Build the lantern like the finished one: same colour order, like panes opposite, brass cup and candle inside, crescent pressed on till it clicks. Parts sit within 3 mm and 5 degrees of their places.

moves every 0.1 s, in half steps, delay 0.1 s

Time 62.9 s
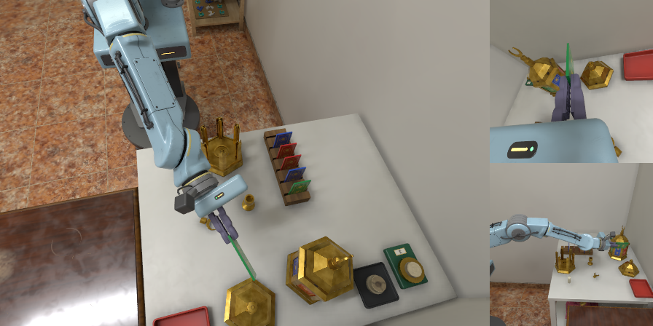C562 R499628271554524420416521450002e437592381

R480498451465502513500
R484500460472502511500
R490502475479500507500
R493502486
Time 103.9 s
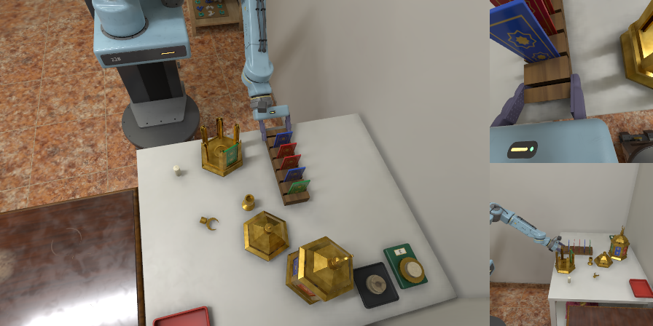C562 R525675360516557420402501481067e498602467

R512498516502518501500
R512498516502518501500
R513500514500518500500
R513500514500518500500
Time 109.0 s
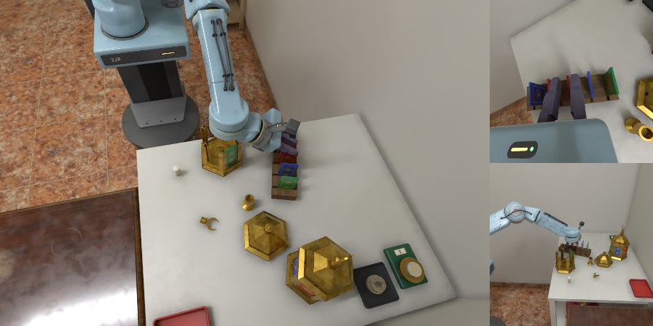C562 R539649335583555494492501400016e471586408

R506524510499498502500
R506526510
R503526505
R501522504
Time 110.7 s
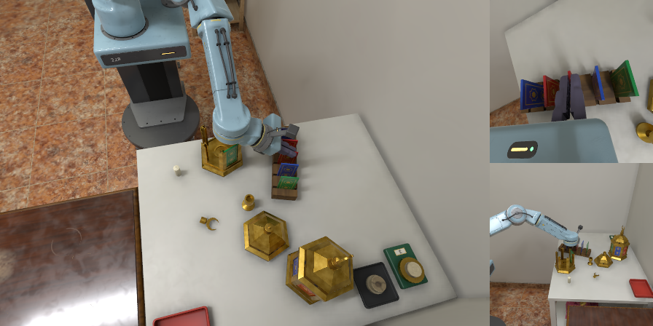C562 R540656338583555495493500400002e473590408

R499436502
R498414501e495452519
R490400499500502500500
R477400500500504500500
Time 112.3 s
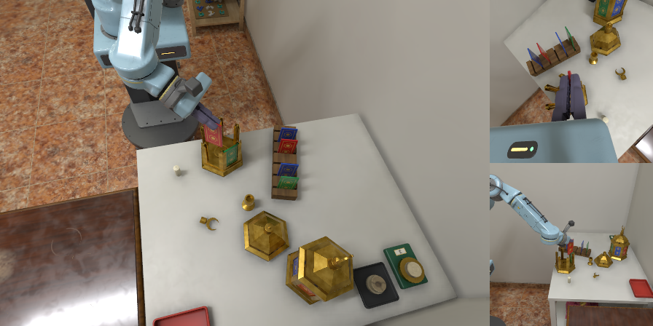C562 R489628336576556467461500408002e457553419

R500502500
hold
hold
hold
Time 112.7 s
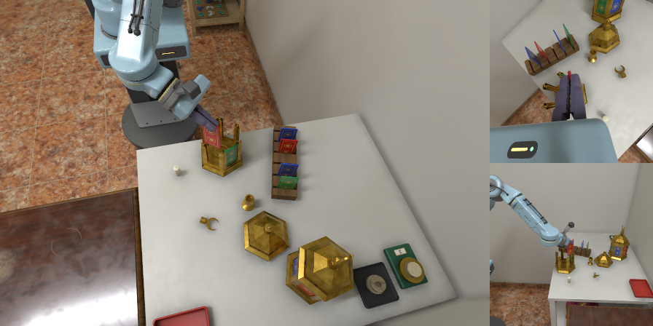C562 R489628336576556467460500408002e457553419

R501502498
R501504496
R502506494
R502508494
R501510496
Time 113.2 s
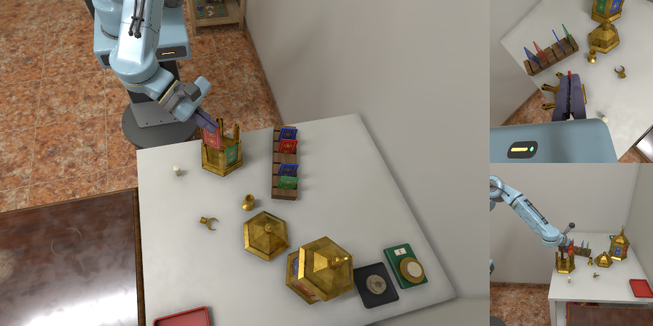C562 R489629335576555467460500408002e457554418

R501510498
R500510500
R500510500
R500510500
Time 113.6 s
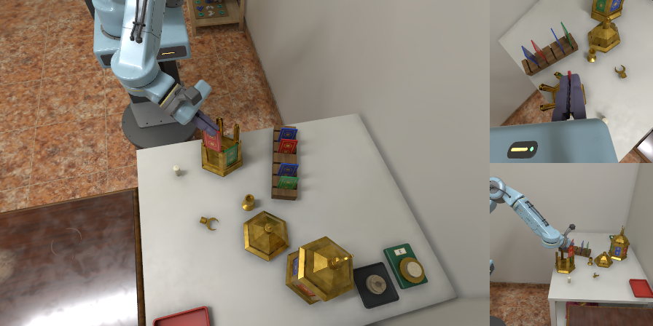C562 R489632335576556467460500408002e458556417

R500510500
R500508500
hold
hold
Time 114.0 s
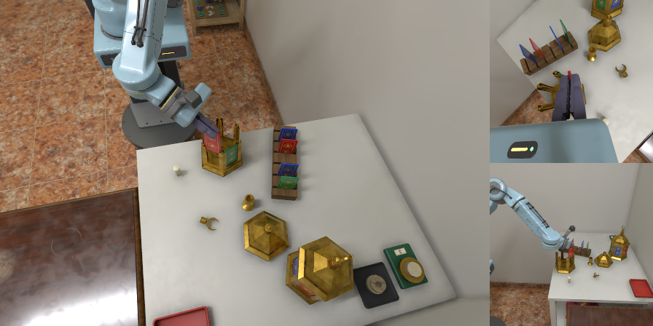C562 R489633335576556467460500408002e458557417

hold
R500510500
R500522500
R500536500
R500542500
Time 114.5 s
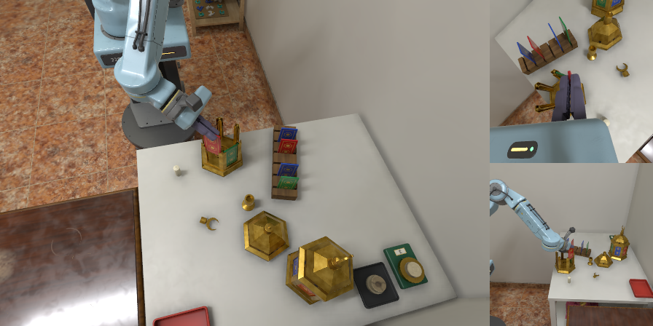C562 R489636335576556467460500408002e458558416

R499544502
R500544500
R500540500e515528490
R500536500
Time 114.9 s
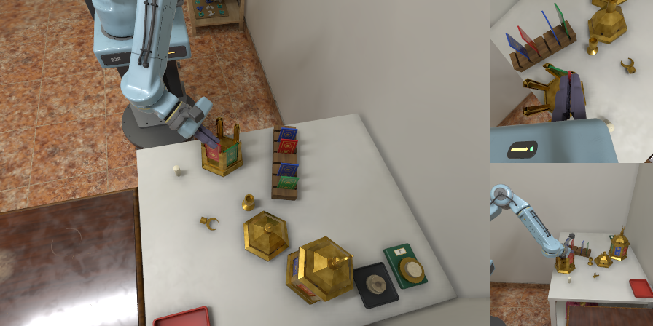C562 R489647335576556467460500408002e461565412

R500526500
R500520500
R500514500
R499514502499500502510
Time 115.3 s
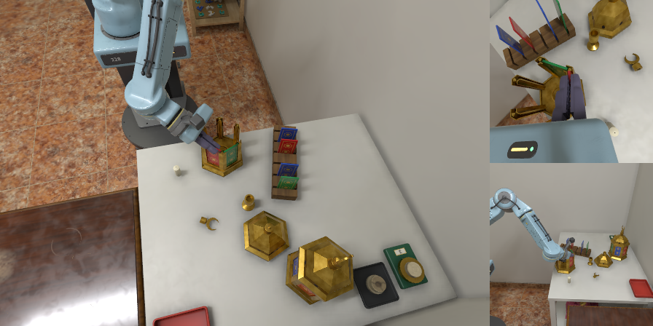C562 R489652335576555467460500408002e462568410

R500508500499500502507
R500502500500500500500
hold
hold
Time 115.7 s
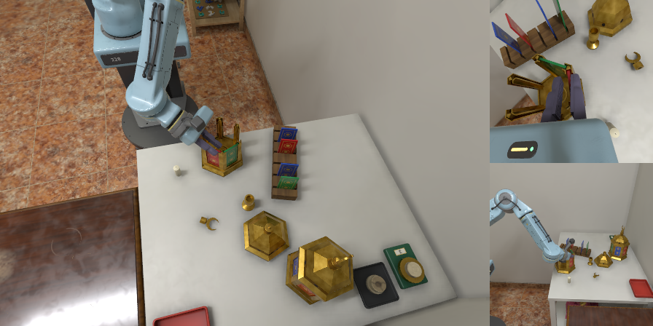C562 R489653335576556467460500408013e463569410

hold
R500486500
R502468499500500500503
R512444501500498500500
R532434505500494500500
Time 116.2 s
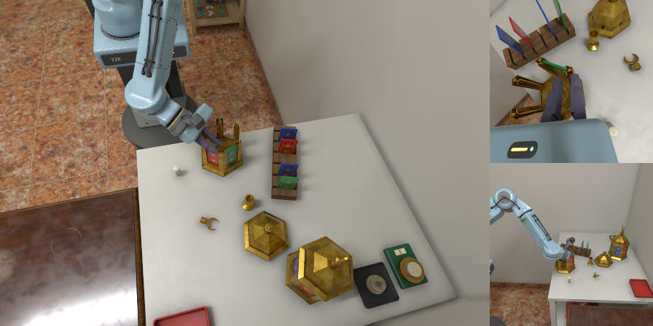C562 R489648335576556467460500408016e461565412

R563458511500488500500
R593492515500482500500
R609510519500478500500
R609512519501480498500e533538507
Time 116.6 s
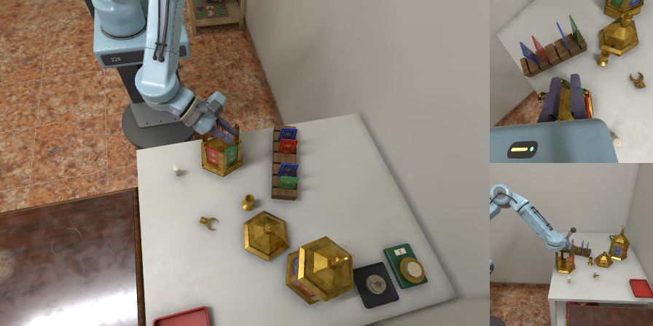C562 R505642337579556475470500405016e465566416

R606510521501480498500e534542505
R606512521500480500500
R605510518500480500500
R597512516500480500500
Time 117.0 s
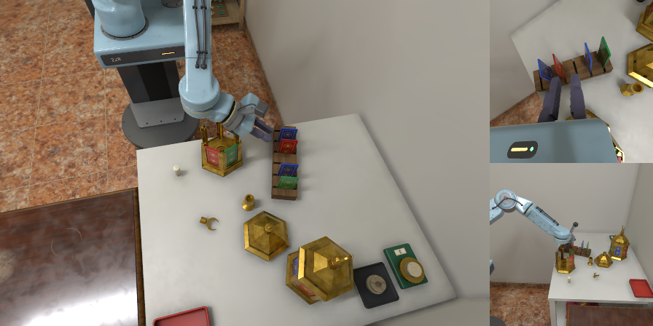C562 R528644342582556487485500401016e472575416

R567522512500486500500
R533528507499494498500
R512518501499498498500
R502508499
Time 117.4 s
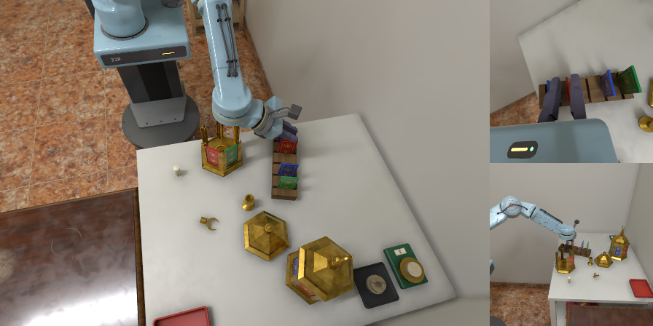C562 R541649344583555494493500400016e474582414

hold
hold
R500500500
hold
hold
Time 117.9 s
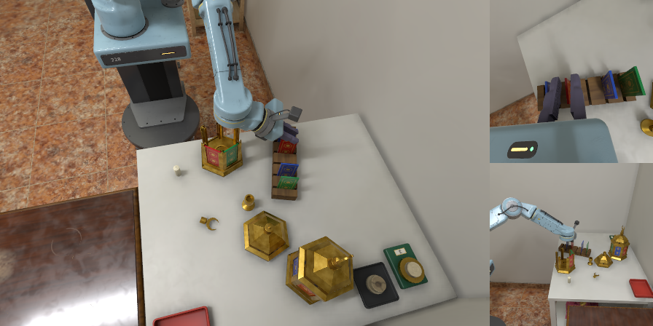C562 R541649344583555494493500400016e474582414

hold
R501508504
R499516510
R498522514501500502500
R499524512
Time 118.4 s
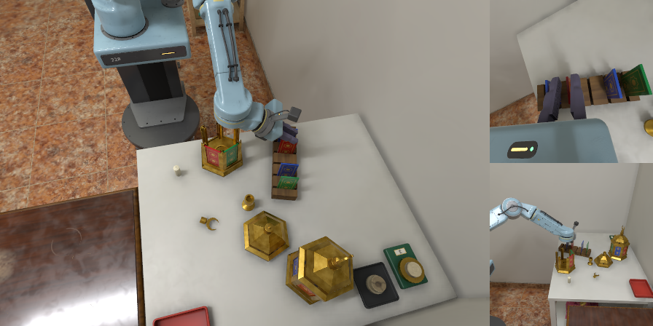C562 R541652346583556495494500400016e475583415

R502524509
R500522506
R499514504
hold
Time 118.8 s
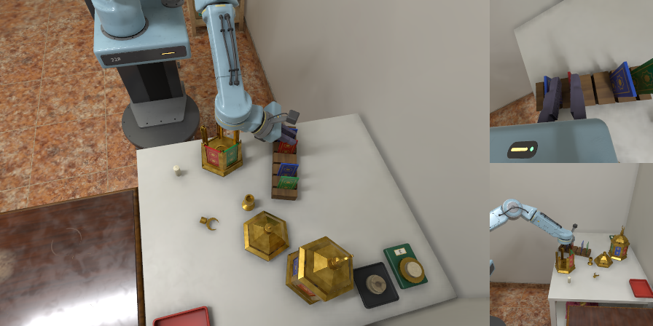C562 R541656347583556495493500400016e476585415

hold
R500500500500498500484
hold
R500500500500500500500
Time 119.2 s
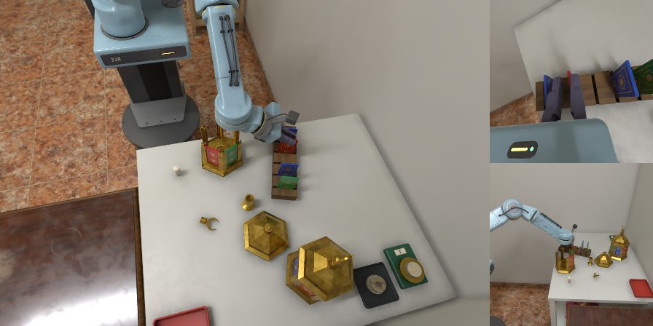C562 R541656347583556496494500400003e476585415

R500500500
hold
hold
hold
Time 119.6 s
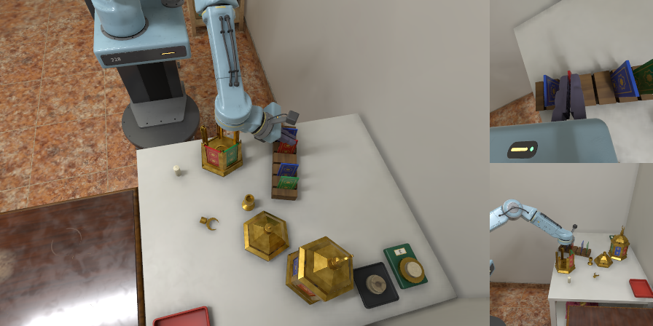C562 R541656347583556495494500400002e476585415

hold
R500488500
R500470500
R500444500
R495426503500502500500e492454521
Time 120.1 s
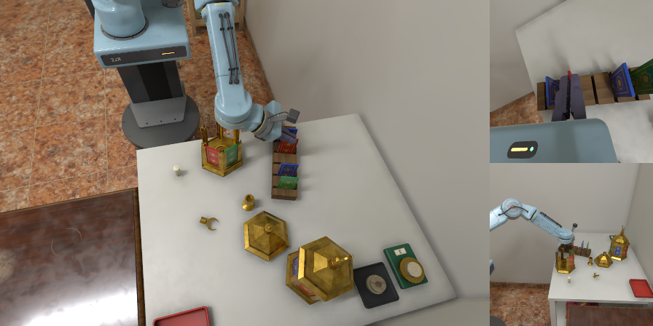C562 R541652347583556495494500400002e475581416

R475418508500506500500e487438532
R451422512500510500500e481426538
R429438516500516500500
R418452521500520500500
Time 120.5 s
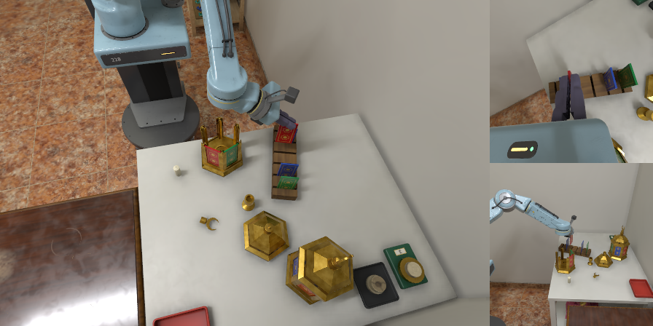C562 R535637349583556492490500401002e473570421

R413460522500520500500
R412462520500520500500
R412462520500522500500
R413464522499522502500
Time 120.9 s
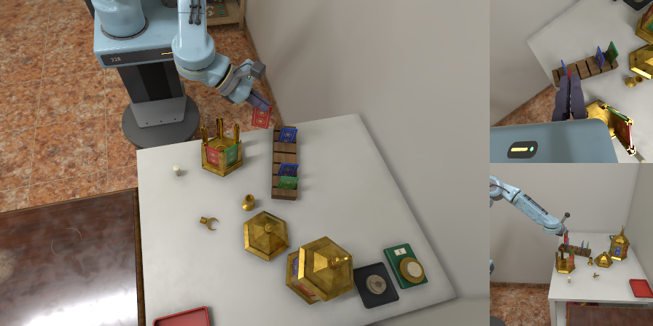C562 R517627353581555479475500403002e466554431

R420480520499520502500
R434504515500516500500e486478521
R461524508
R487534503
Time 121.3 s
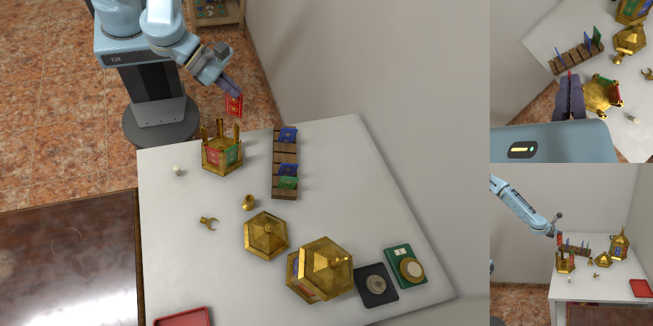C562 R500623357577556468461500408002e460545437

R500528500
hold
R500500500
hold
